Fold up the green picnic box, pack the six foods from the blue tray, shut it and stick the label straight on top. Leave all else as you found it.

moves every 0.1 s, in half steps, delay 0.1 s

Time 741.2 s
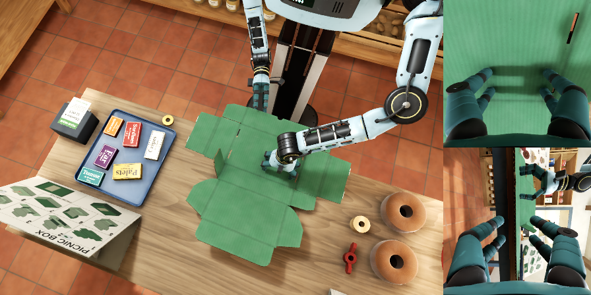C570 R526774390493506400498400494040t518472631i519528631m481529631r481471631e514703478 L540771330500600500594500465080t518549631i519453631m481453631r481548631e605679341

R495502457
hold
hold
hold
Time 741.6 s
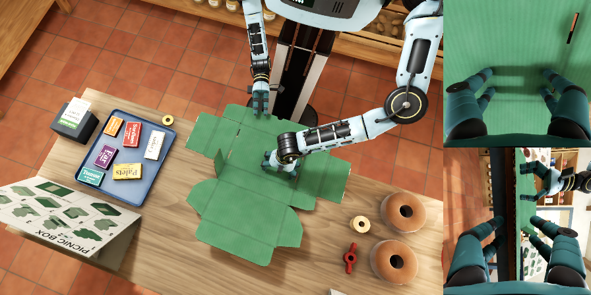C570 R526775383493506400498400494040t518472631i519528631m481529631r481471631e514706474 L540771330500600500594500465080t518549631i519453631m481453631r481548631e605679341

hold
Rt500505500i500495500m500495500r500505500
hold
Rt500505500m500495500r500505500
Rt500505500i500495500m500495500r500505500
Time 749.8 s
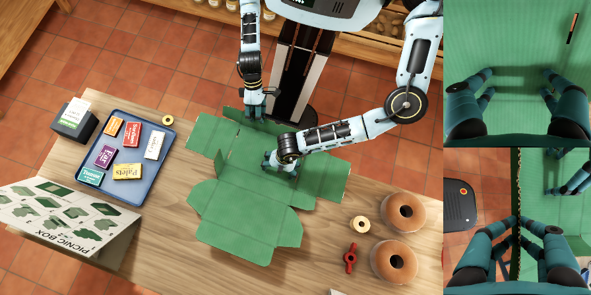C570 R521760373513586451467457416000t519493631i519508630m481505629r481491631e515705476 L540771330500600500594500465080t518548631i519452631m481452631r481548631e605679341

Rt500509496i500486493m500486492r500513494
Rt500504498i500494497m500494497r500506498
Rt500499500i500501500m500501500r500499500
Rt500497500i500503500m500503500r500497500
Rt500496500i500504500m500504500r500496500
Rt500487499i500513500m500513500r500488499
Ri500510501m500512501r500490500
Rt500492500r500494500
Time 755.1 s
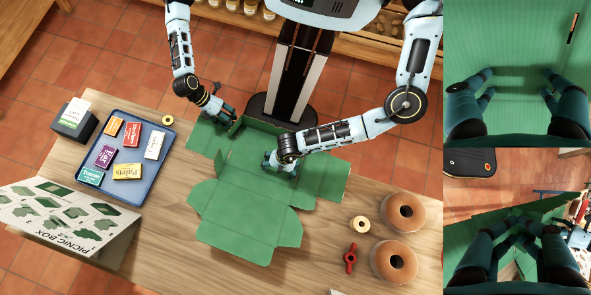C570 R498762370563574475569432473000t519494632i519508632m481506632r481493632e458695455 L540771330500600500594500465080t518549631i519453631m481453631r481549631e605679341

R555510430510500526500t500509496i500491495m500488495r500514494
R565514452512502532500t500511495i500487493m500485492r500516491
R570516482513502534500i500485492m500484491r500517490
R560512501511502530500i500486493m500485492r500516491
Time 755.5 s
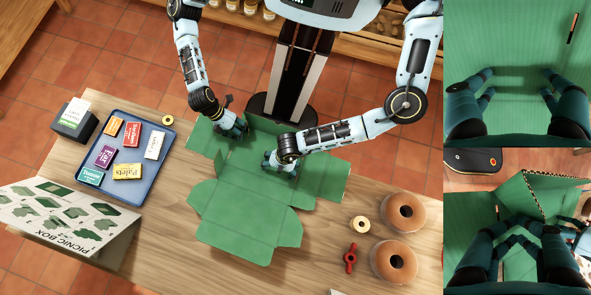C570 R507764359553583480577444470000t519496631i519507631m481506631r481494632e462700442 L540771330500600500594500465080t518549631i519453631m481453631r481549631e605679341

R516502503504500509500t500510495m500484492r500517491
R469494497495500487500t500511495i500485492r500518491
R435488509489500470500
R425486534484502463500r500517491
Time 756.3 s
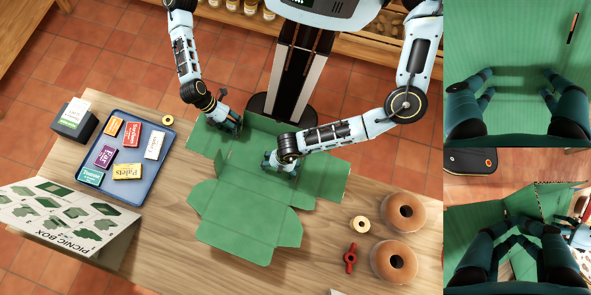C570 R500762367561575474569433471000t519496631i519507631m481505631r481495632e458695453 L540771330500600500594500465080t518549631i519453631m481452631r481549631e605679341

R434494597472562466500i500484492m500483492r500518491e536450649
R453502592470574471500m500483492e591476652
R470512590469582475500m500483491e646502646
R479520591468586478500i500485492m500484491r500517491e690516625
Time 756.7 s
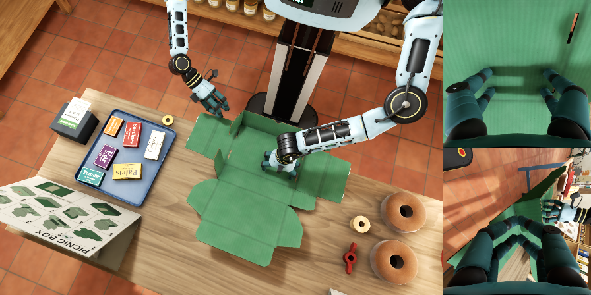C570 R489759383562556445543417465000t519496631i519507631m481505631r481495632e461687476 L540771330500600500594500465080t518549631i519453631m481453631r481549631e605679341

R485532585466586478500e717530583
R492546569464584479500e719544531
R500572534466570483500i500484492r500518490e681564471
R509594496468554488500m500483491e628582420
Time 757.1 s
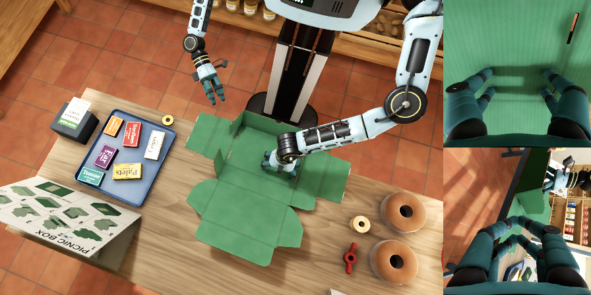C570 R485763396534535413515406468000t519496631i519507631m481505631r481495632e492691493 L540771330500600500594500465080t518549631i519453631m481453631r481549631e605679341

R513606467470538494500e582592382
R517608455473530497500e547588357
R517602453478524498500e516578342
R520590456482520496500e482562342
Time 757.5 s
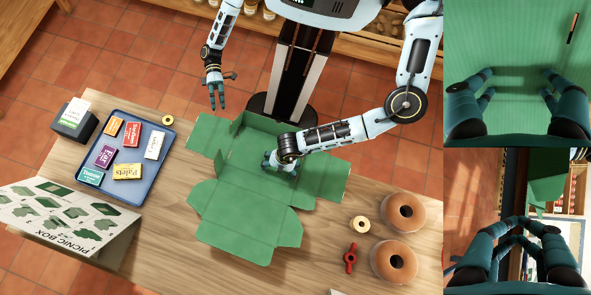C570 R486779394510516402503401484000t519496631i519507631m481505631r481495632e510705476 L540771330500600500594500465080t518549631i519452631m481452631r481549631e605679341

R515560467488514496500e472538385
R511532479
R504512492
hold
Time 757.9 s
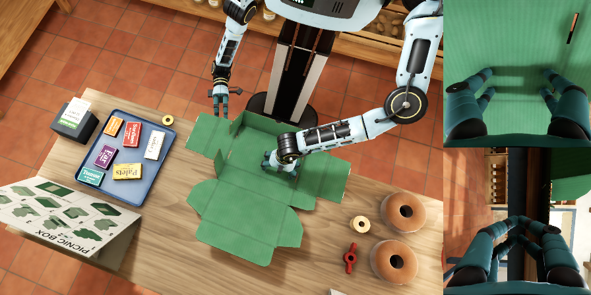C570 R488789389501506400500400494000t519496631i519507631m481505631r481495632e507713455 L540771330500600500594500465080t518549631i519452631m481452631r481549631e605679341

hold
hold
hold
R499502498
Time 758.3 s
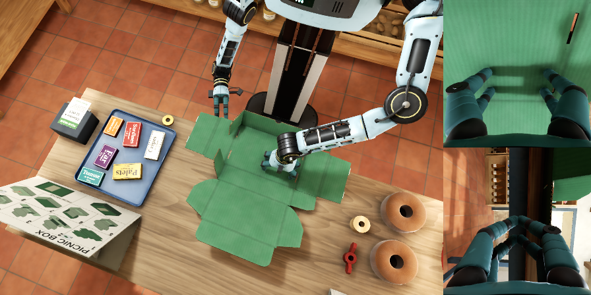C570 R488790389501507400500400493000t519496631i519507631m481505631r481495632e507713455 L540771330500600500594500465080t518549631i519452631m481452631r481549631e605679342

hold
R497502499
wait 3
Ri500485492m500484491
Rt500501498i500494496m500494496r500507495
Rt500483501i500513500m500514500r500487499
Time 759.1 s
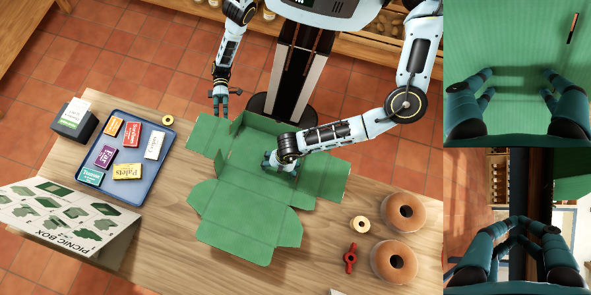C570 R488790389501507400500400493000t519496631i519507631m481505631r481495632e506713455 L540771330500600500594500465080t518549631i519452631m481452631r481549631e605679341

Rt500477501i500526500m500527500r500473500
Rt500474500i500526501m500527500r500473500
Rt500483500m500519500
hold
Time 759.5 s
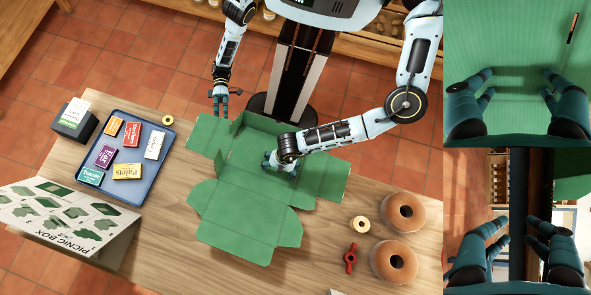C570 R488790389501507400500400493035t519475632i519526631m481526631r481475632e506713455 L540771330500600500594500465080t518549631i519452631m481452631r481549631e605679341

hold
R502502493
R502502476
R501502457
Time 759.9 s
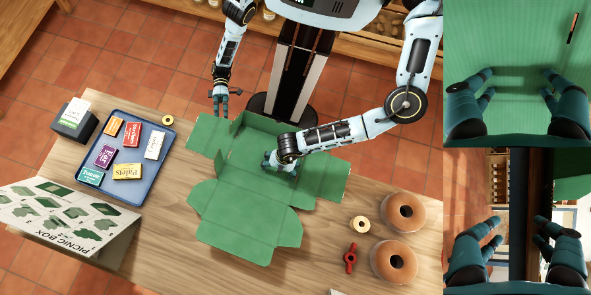C570 R488790389501507400500400493051t519466631i519533631m481534631r481466631e506713455 L540771330500600500594500465080t518549631i519452631m481452631r481549631e605679341

R500492449
R497482452502496499500
R497464469504492500500
R494450485506490500500
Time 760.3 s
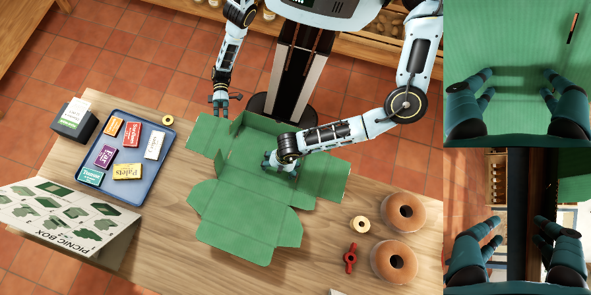C570 R488789382502507400500400493051t519466631i519534631m481534631r481466631e507714453 L540771330500600500594500465080t518549631i519452631m481452631r481549631e605679341

R492440496511486502500
R490434502516480503500
R487432505523472504500i500502500e476464596
R484430504527464505500i500504500e444460596
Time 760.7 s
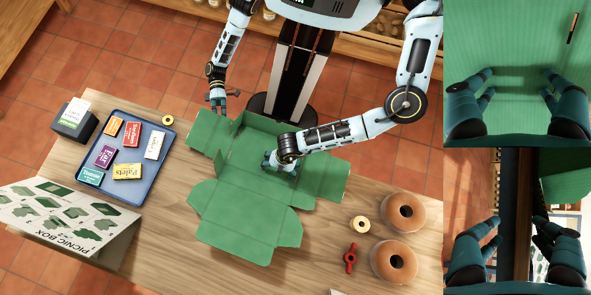C570 R487781381509513401502401487048t519466631i519531631m481534631r481466631e512710465 L540771330500600500594500465080t518549631i519452631m481452631r481549631e605679342

R487430499526454505500i500506501e408462579
R490430491521444505500i500507501e382466550
R494434483515436505500e368472519
R495442476513436506500i500507500e371478491
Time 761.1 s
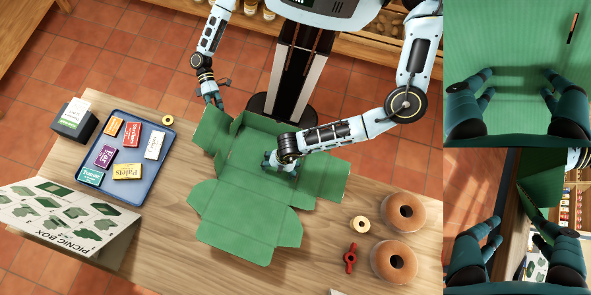C570 R485769382532528409510404474049t519466631i519531631m481534631r481466631e500704479 L540771330500600500594500465080t518549631i519452631m481452631r481549631e605679341

R501460463508450505500e399490469
R509474450506464504500i500506500
R523478442506468504500
R533476445507462506500
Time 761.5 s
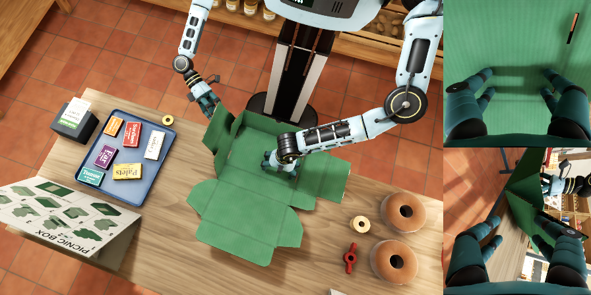C570 R486762377556534425521406473052t519466631i519535631m481534631r481466631e482701476 L540771330500600500594500465080t518549631i519453631m481452631r481549631e605679341

R541472449507458508500
R542470452510454509500
R543468454513454517500
R536470459514456520500i500502500
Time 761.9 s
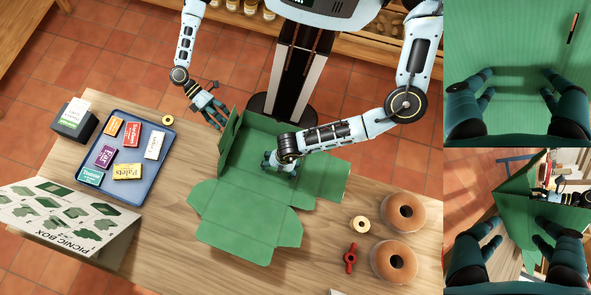C570 R492758369570539441531408475053t519466631i519536631m481534631r481466631e473702467 L540771330500600500594500465080t518549631i519453631m481452631r481549631e605679341

R516484479508478510500
R493502503499504496500
R464516529493524488500i500501501
R443522547491532488500
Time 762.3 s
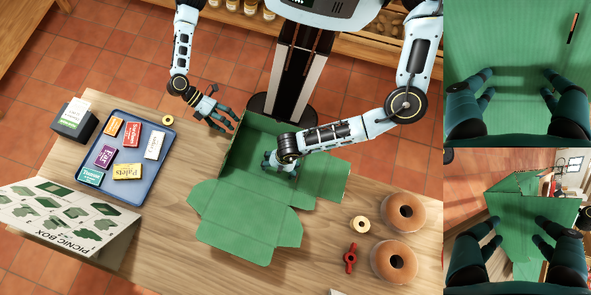C570 R496754366576546455540411477054t519466631i519536631m481534631r481466631e467701460 L540771330500600500594500465080t518549631i519453631m481452631r481549631e605679341

R429524556492534490500
R424524560493532492500i500499500
R422524561493532494500i500499500
R424522560496532495500i500499500
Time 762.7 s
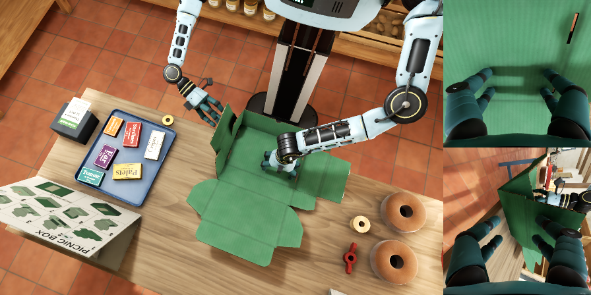C570 R485758374569539439530408475054t519466631i519536632m481534631r481466631e472700469 L540771330500600500594500465080t518549631i519453631m481453631r481549631e605679341

R427520557496530495500i500498500e520490535
R433518550496528495500
R453514535497520497500
hold
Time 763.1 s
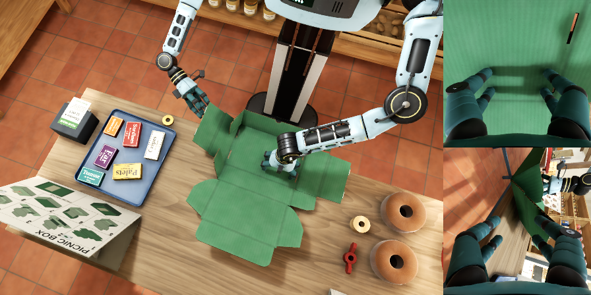C570 R473761384559535427522406473052t519466631i519535632m481534631r481466631e475699475 L540771330500600500594500465080t518549631i519453631m481453631r481549631e605679341

hold
hold
R501500497
hold
R507494508503496503500t500511499i500489499m500489500r500511500
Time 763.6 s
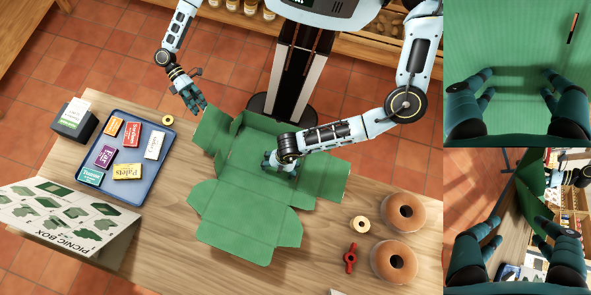C570 R469762386556534424520406473052t519466631i519534632m481534631r481466631e477699476 L540771330500600500594500465080t518549631i519453631m481453631r481549631e605679341

R521482528507486506500t500504499i500494499m500495499r500505500 L504524500498500501500
R537466552513476512500t500504500m500496500
R551452573517466517500t500504500i500495500m500495500r500505500 L507524502496500501500
R560438563524460525500 L506524500496500501500
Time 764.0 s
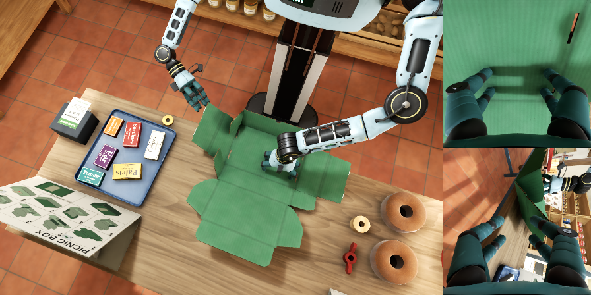C570 R472759390559538429525408471040t519472631i519528631m481528631r481472631e476695481 L540771330499600499594500465080t518549631i519453631m481453631r481549631e605679341

R566422529531456537500t500504500m500495500e425392539 L506524500496500501500
R570410480538454550500t500504499i500494499m500494499r500506499e386388491 L504524500496500501500
R573404438539452558500t500501500i500499500m500499500r500501500 L504524500494500502500
R566414420533460554500e348400378
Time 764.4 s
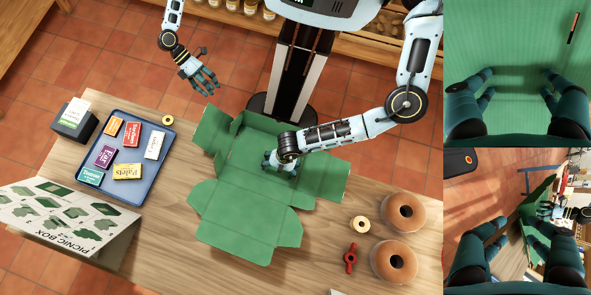C570 R482748398563561452550421465030t519477631i519523631m481523631r481477631e465678489 L540771330499600498594500465081t518549631i519452631m481452631r481549631e606679341

R546436423526470546500e376422367
R526460437520482535500e428472388
R513472444518488532500e479540420
R511478438516490530500e514594429
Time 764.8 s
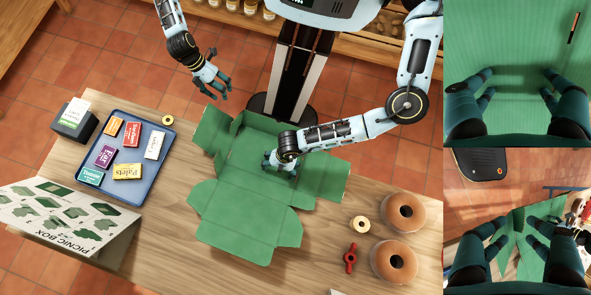C570 R490737387549584476576445466029t519477631i519523631m481523631r481477631e444666469 L540771330499600498594500465081t519549631i519452631m481453631r481548631e606678341

R512490417516492532500e533626405
R510502396515494535500
R508512379516496537500
R504516375515498539500e545568340
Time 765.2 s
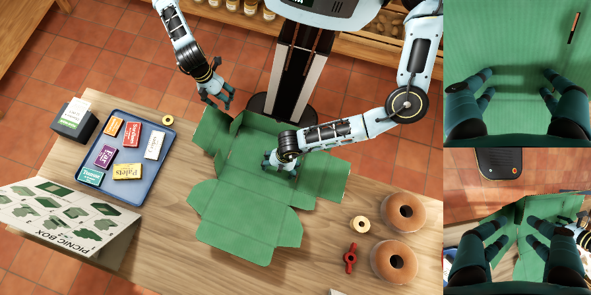C570 R491735375535593486586463465030t519477631i519523631m481523631r481477631e448683455 L540771330499600497594500465081t518549631i519452631m481453631r481548631e606678341

R502518375515500539500
R502520380515500539500
R502520390513500536500
R504516407509500531500
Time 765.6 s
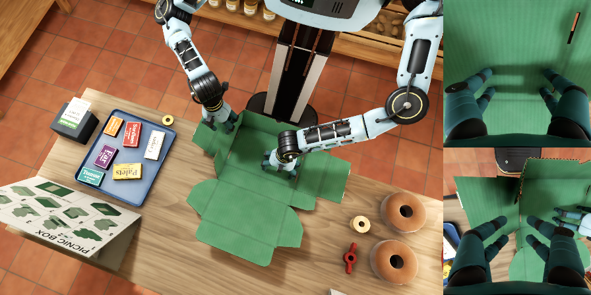C570 R491739355514599495592485463030t519477631i519523631m481523631r481477631e456693428 L540771330499600498594500465081t519549631i519452631m481453631r481548631e606678341

R503512439506500521500
R501506470
hold
hold
